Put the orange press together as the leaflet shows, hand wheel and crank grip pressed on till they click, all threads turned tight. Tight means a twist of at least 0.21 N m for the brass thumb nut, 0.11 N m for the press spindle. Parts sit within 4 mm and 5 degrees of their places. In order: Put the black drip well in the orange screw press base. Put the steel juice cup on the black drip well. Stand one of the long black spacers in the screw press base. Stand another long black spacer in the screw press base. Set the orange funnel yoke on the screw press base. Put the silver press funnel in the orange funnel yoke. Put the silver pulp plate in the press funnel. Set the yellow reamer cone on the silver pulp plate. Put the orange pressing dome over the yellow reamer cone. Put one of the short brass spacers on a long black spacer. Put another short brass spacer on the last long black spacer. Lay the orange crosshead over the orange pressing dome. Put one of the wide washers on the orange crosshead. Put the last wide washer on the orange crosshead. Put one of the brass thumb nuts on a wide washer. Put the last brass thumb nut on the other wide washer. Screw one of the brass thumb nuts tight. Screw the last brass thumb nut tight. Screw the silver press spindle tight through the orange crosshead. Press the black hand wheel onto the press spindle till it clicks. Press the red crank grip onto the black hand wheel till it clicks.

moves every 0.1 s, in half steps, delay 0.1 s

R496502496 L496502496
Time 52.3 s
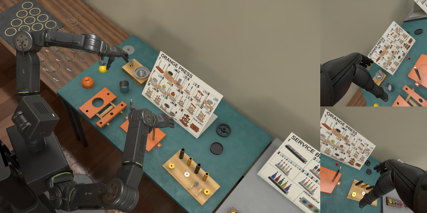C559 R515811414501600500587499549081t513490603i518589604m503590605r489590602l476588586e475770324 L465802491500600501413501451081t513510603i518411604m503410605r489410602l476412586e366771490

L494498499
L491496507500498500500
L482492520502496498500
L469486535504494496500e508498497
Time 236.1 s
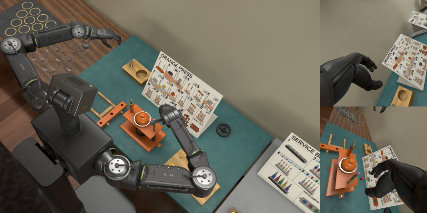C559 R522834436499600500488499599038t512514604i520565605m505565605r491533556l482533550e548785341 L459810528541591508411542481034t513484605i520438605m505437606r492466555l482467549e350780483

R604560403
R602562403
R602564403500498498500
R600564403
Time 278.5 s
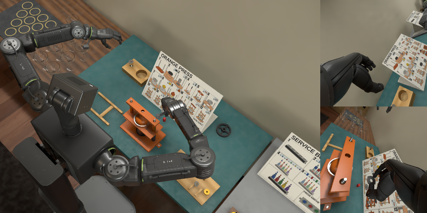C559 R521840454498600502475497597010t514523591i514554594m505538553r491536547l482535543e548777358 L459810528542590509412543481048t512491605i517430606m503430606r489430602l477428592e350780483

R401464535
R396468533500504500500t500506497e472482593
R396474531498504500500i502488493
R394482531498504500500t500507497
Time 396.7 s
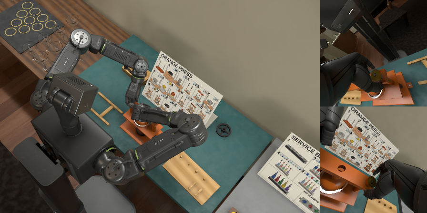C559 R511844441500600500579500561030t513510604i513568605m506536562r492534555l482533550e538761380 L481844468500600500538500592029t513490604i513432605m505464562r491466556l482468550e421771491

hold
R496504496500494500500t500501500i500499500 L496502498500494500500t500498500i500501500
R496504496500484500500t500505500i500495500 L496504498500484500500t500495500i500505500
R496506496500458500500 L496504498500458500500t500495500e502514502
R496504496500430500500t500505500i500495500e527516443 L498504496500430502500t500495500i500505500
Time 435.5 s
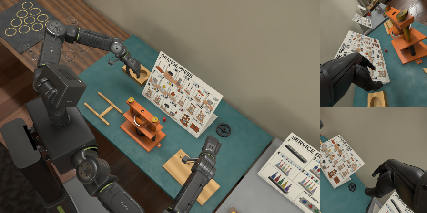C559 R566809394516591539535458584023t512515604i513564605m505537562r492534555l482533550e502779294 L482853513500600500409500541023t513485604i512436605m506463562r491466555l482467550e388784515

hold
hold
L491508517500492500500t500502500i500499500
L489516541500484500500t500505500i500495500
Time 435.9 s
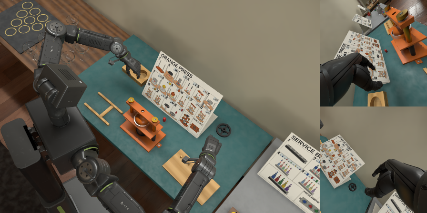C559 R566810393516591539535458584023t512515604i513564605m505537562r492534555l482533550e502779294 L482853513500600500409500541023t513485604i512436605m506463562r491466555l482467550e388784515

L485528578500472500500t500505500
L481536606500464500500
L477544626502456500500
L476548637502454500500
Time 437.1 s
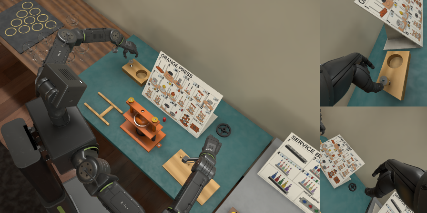C559 R566810394516591539535458584023t512515604i513564605m505537562r492534555l482533550e502779294 L476873562500600499401500485030t513490604i512431605m505463562r491466555l482467550e396796515

hold
hold
hold
hold
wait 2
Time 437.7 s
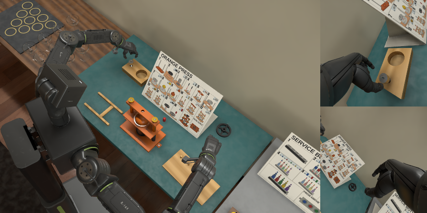C559 R566810394516591539535458584023t512515604i513564605m505537562r492534555l482533550e502779294 L476875563500600499401500483030t513490604i512431605m505463562r491466555l482467550e398798514

hold
L497496490
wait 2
L499512486t500499500i500501500
L501528484502502502500
L500542482
L500548480
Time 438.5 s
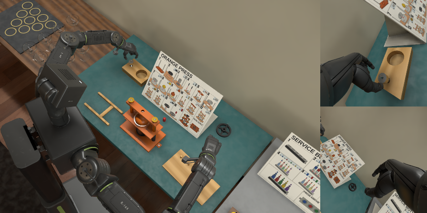C559 R566809393516591539535458584023t512515604i513564605m505537562r492534555l482533550e502779294 L476878563500600499401500483029t513489604i512432605m505463562r491466555l482467550e399799514

L500546480500502500500
L498540480
L498528480
hold
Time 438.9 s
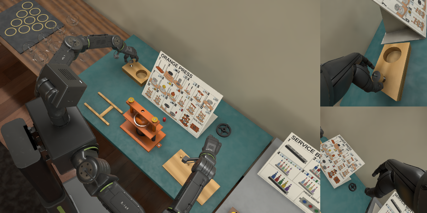C559 R566810394516591539535458584023t512515604i513564605m505537562r492534555l482533550e502779294 L476885562500600500401499483029t513489604i512432605m505463562r491466555l482467550e402805512

hold
L500496480500504500500
hold
hold
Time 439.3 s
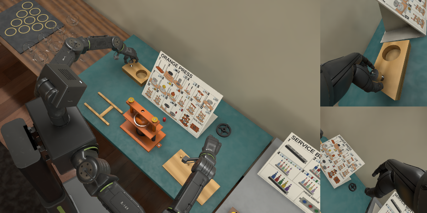C559 R566809393516591539535458584023t512515604i513564605m505537562r492534555l482533550e502779294 L476887563500600500401499483029t513489604i512432605m505463562r491466555l482467550e403807511

hold
L500496478t500497500i500503500
Lt500495500i500505500
Li500505500
Lt500496500i500505500
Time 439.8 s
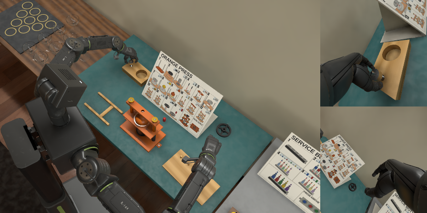C559 R566810393516591539535458584023t512515604i513564605m505537562r492534555l482533550e502779294 L476887563499600500401499483024t513486604i512436605m505463562r491466555l482467550e404807511

Lt500496500i500505500
Lt500496500i500505500
Lt500496500i500505500
Lt500496500i500505500
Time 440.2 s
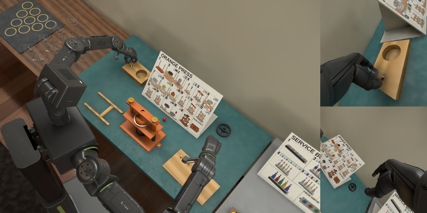C559 R566810393516591539535458584023t512515604i513564605m505537562r492534555l482533550e502779294 L476887563499600500401499483017t513482605i512441605m506463562r491466555l482467550e404807511

Lt500497499i501504499
Lt501490498i502510498m500500498r500500498l500500499
Lt501483495i502516495m500500497l500500498
Lt501482495i502516495r500500498
Lt501481495i502517494m500500497r500500498l501500498
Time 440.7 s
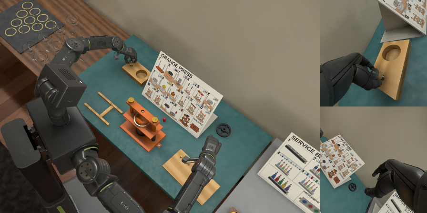C559 R566810394516591539535458584023t512515604i513564605m505537562r492534555l482533550e502779294 L476887563499600500401499483015t513480604i513443605m506463560r491466554l482467549e404807511

Lr500500498l501499498
Lm500500497r500500498
Li503517495r500500498l500500498
hold
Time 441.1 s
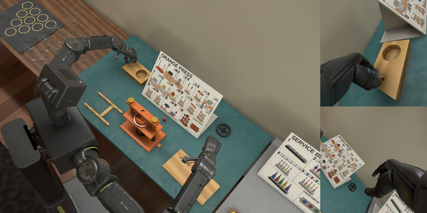C559 R566809394516591539535458584023t512515604i513564605m505537562r492534555l482533550e502779294 L476887563499600500401499483014t513480604i512443605m506463557r491466551l482466546e404807511

Lt502482495m500500498r500500498l500500498
hold
L500490476m500500498r500499498l500499498
L500474480
L499454484500502500500
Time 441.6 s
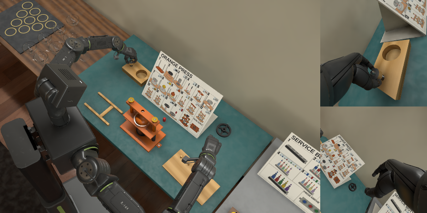C559 R566810394516591539535458584023t512515604i513564605m505537562r492534555l482533550e502779294 L476887563499600500401499483014t513480604i513443605m506463554r492466549l482466544e404807511

L499434486500500500500e526470502
L500420478502498500500m500499499r500499499l500499500
L512412449502496500500
L521412416500494500500
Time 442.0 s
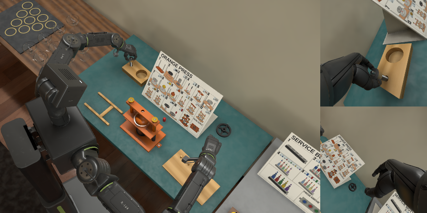C559 R566809394516591539535458584023t512515604i513564605m505537562r492534555l482533550e502779294 L476880563499600501402500482014t513480604i513443605m506463553r492465548l482466543e400800513

L527416389500490500500
L528418377500488500500
L529420369498486500500e514442503
L531418367498488500500e516464501
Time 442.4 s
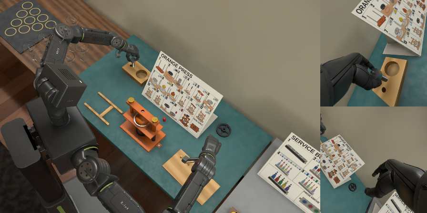C559 R566809394516591539535458584023t512515604i513564605m505537562r492534555l482533550e502779294 L480867550500600501402500478015t513480604i513443605m506462553r492464547l482465543e394786516

L529418369500486500500e516476499
L529414373500488500500
L529414375500488500500
L529414375500490500500
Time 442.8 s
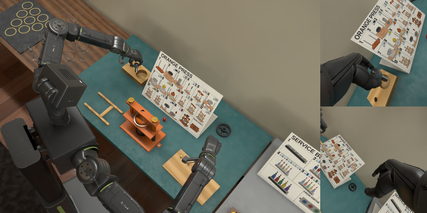C559 R566810394516591539535458584023t512515604i513564605m505537562r492534555l482533550e502779294 L486855531500600500404500472015t513480604i513443605m506462553r492464547l482465543e390780515

L529414375500490500500
L527412375500492500500
L525412373500492500500e580458491
L525412373500492500500e589452486
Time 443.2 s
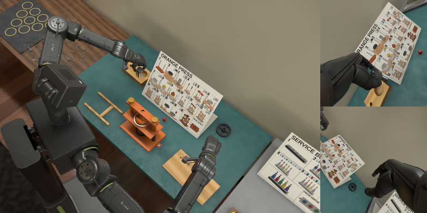C559 R566810393516591539535458584023t512515604i513564605m505537562r492534555l482533550e502780294 L491841513501600501406501467015t513480604i513443605m506462553r492464547l482465543e392776515

L525418369500492500500e595452484
L525426367500490502500e606452477
L524436361498488502500e616454470
L524446357498484500500e623446459
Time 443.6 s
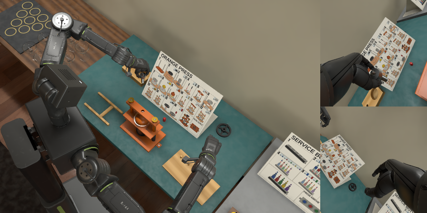C559 R566809393516591539535458584023t512515604i513564605m505537562r492534555l482533550e502779294 L495828494501600501407501462015t513480604i513443605m506462553r492464547l482465543e401768514

L518460354500480500500e630448449
L507476351500474500500e635440432
L492502356500470500500e631436418
L479528369500468498500e624432405
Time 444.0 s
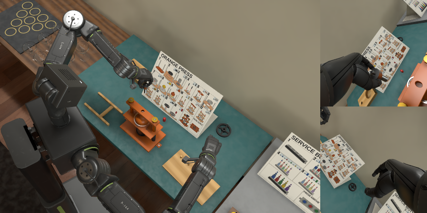C559 R566810393516591539535458584023t512515604i513564605m505537562r492534555l482533550e502779294 L499821472501600501411501454015t513480604i513443605m506462553r492464547l482465543e417759507

L474548404500472498500e601450415
L477554442e576472431
L484542473500490500500e549492458
L489526491
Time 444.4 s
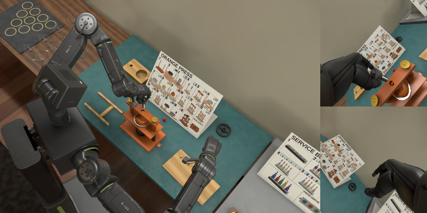C559 R566810393516591539535457584023t512515604i513564605m505537562r492534555l482533550e502779294 L497827456501600501419502441015t513480604i513443605m506462553r492464547l482465543e432748494

hold
hold
L496502496
hold
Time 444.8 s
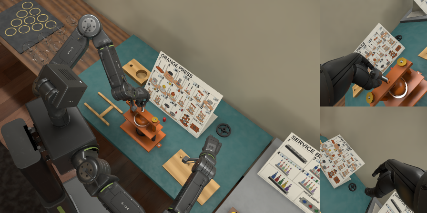C559 R566810393516591539535458584023t512515604i513564605m505537562r492534555l482533550e502779294 L496830455501600501420502440015t513480604i513443605m506462553r492464547l482465543e435747491

hold
hold
hold
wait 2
L494504499498498500500
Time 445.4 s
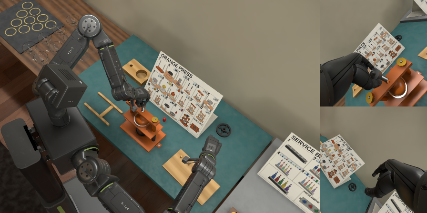C559 R566810393516591539535458584023t512515604i513564605m505537562r492534555l482533550e502779294 L496830454501600501420502440015t513480604i513443605m506462553r492464547l482465543e435747491

L492506499498498498500
L492510501
L490510501498498498500
L492510501
L494508501498500498500
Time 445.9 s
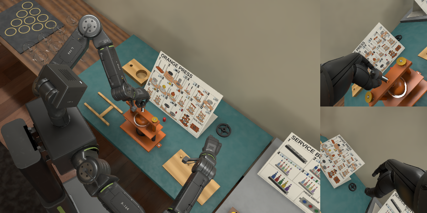C559 R566810393516591539535458584023t512515604i513564605m505537562r492534555l482533550e502779294 L496831455502600500421502439015t513480604i513443605m506462553r492464547l482465543e435748492

L496508500
L496508500
L496508500
L496508498
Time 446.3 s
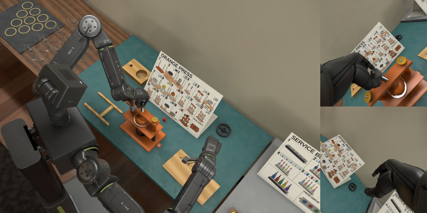C559 R566810393516591539535458584023t512515604i513564605m505537562r492534555l482533550e502779294 L496832455503600500421502439015t513480604i513443605m506462553r492464547l482465543e435749493

L496508498
L496510498t503482495
hold
hold
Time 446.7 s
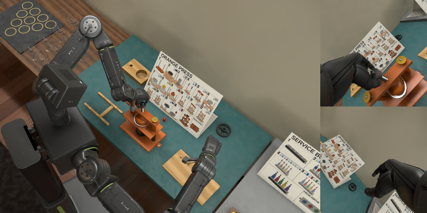C559 R566810393516591539535458584023t512515604i513564605m505537562r492534555l482533550e502779294 L496833455503600500421502439015t513480604i513443605m506462553r492464547l482465543e435750493

hold
L496502496
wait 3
L496502496500504500500
L496502498500512500500t502483496i502517495
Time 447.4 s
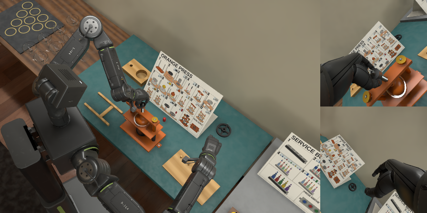C559 R566810393516591539535458584023t512515604i513564605m505537562r492534555l482533550e502779294 L496834455503600499421502439015t514480604i513443605m506462553r492464547l482465543e436750493

L496502498500526500500
L496502498500552500500e469512531
L496502498500578500500
L496504498502606500500e439532555
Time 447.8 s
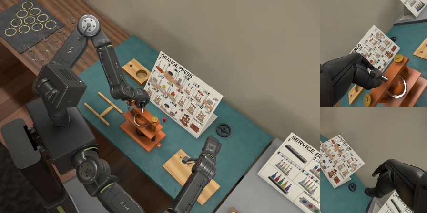C559 R566810393516591539535457584023t512515604i513564605m505537562r492534555l482533550e502779294 L496834455502600499412502453015t514480605i512443605m506462553r492464547l482465543e433750495

L496504496502622500500e433554564
L494506497502628500500e439566561
L489508493500626498500t501484496i503517495e460558544
L492506495500620496500e480550528
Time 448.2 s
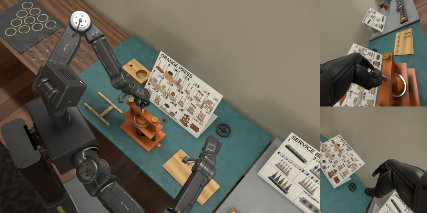C559 R566810393516591539535458584023t512515604i513564605m505537562r492534555l482533550e502779294 L496834455500600500401500512014t514479604i512442606m506462553r492464547l482465543e422755504

L496504496499612494500t500487496e500558520
L498502496499608494500
L498502496500614496500
L498502496500624498500
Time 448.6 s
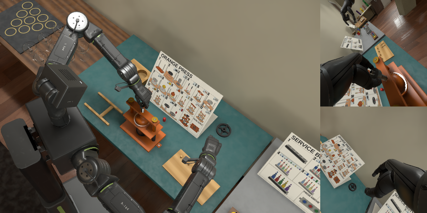C559 R566810393516590539535457584023t512515604i513564605m505537562r492534555l482533550e502779294 L496834455501600501425500566014t514478604i512442606m506462553r492464547l482465543e417761508

L496504496498634498500e575606488
L494504495498640500500
L494502495498644500500e612564450
L492502495498640502500e623526433
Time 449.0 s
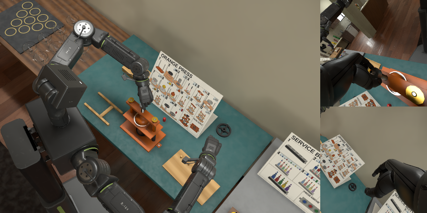C559 R566810393516591539535457584023t512515604i513564605m505537562r492534555l482533550e502779294 L497834455503600502482499598014t515478604i512442606m506462553r492464547l482465543e423774509

L492502495498606502500e601508439
L492502497498566502500e574500451
hold
Lt498486496i503518494
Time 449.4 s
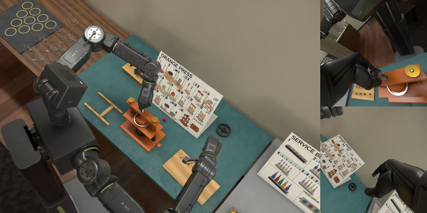C559 R567810393516591539535458584023t512515604i513564605m505537562r492534555l482533550e502779294 L496835455503600499535500594014t514479604i512442605m506462553r492464547l482465543e434776503

hold
hold
L492500495502500504500t500488497i502514496
L489502491t501495499i501505499e534502477
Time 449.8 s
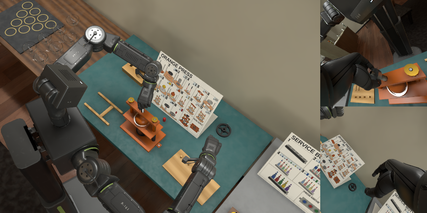C559 R566810393516591539535457584023t512515604i513564605m505537562r492534555l482533550e502780294 L496835454502600499538500592015t512480604i512443605m506462553r492464547l482465543e436775502

L489502489502498504500t501500500i500499500e532498477
L489502487t501500500i500498500e530494477
L489500487t501499500i500497500
L489500487500500502500t501499499i500496500
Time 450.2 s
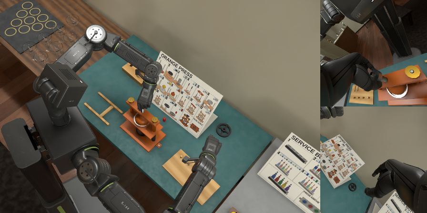C559 R566810393516591539535458584023t512515604i513564605m505537562r492534555l482533550e502779294 L496835453500600500537500593020t512485605i512442605m506462553r492464547l482465543e436773501

L489502489t501500499i500494500m500500501r500500501l500500501
L491502489t502503499i500491500m500501504l501502502
L499502484t502502500m500502506r500502505l501503503
L506502479m500501506r500501504l500501503
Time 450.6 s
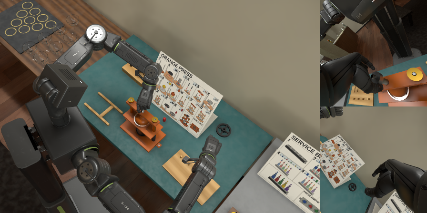C559 R566810393516591539535458584023t512515604i513564605m505537562r492534555l482533550e502779294 L495835452500600500538500593031t512492604i512434605m506463555r492464549l482466544e437772500

L508502475m500500505l500500503
L506502471t500496500m500500504r500500502l500501502
L499502468t500494500l501501502
L491502467t500492501r500500502l500500501
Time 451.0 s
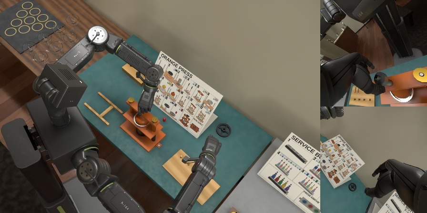C559 R566810393516591539535458584023t512515604i513564605m505537562r492534555l482533550e502779294 L497835449499600500537500593037t513497604i512432605m506464562r492466553l482468548e439772499

L481502469t501490501l500500501
L472502474t502489501r500500502l500500501
L467502485t505489500
L461502493t507491500e502508500
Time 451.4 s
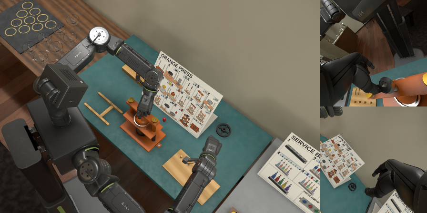C559 R567810393516591539535457584023t512515604i513564605m505537562r492534555l482533550e502779294 L495835444500600500538500592031t507491604i512432605m506464562r492466555l482468549e440772498

L462502505t509495500
L465504515t509500500
L474504524t508504501
L482506530t505507501
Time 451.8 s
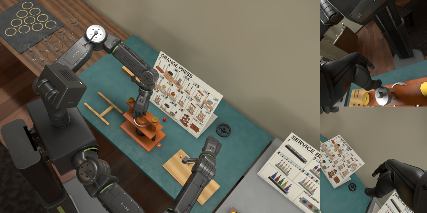C559 R566809393516590539535457584023t512515604i513564605m505537562r492534555l482533550e502779294 L491835444500600500538500593021t514481604i512432605m506464562r492466555l482468549e437771500

L493504531t502509501
L501504530t499510500
L510504527t497510500
L516504521t495508500
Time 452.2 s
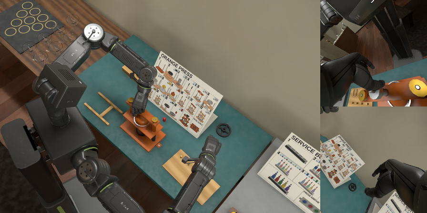C559 R566810393516591539535458584023t512515604i513564605m505537562r492534555l482533550e502779294 L490835449500600500537501593028t519488605i512432605m506464562r492466555l482468549e435771502

L521502512t495505500
L522502504t494503499
L524502494t494500499
L521502486t495498500e545516468
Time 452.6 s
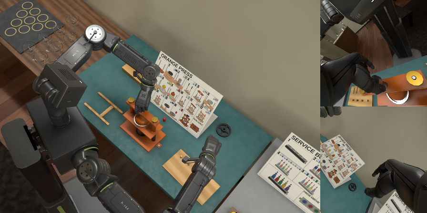C559 R566810393516591539535458584023t512515604i513564605m505537562r492534555l482533550e502779294 L493836451499600500537501593036t514496604i512432605m506464562r492466555l482468549e436773501

L516502479t497496500e547514466
L510502473t498495500
L499502470t500494500
L489502471t501494500
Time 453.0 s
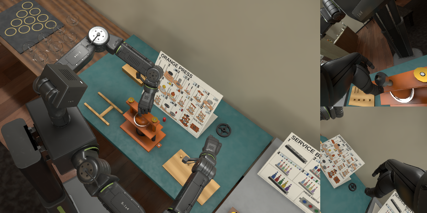C559 R566810393516591539535458584023t512515604i513564605m505537562r492534555l482533550e502779294 L497836448499600500538501593035t509495604i512432605m506464562r492466555l482468549e439772499

L480502474t502493500
L474502478t504493501
L469502487
L463502493t507495501
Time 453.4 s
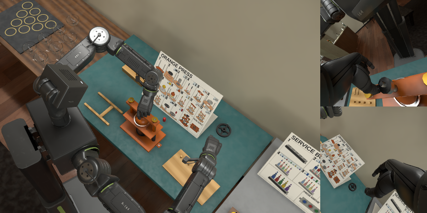C559 R567810393516591539535458584023t512515604i513564605m505537562r492534555l482533550e502779294 L495836444500600500538500593031t507491604i512432605m506464562r492466555l482468549e440772498

L462502505t509496501
L465504515t511500501
L472504526t510503501e498514504
L481506532t508507500
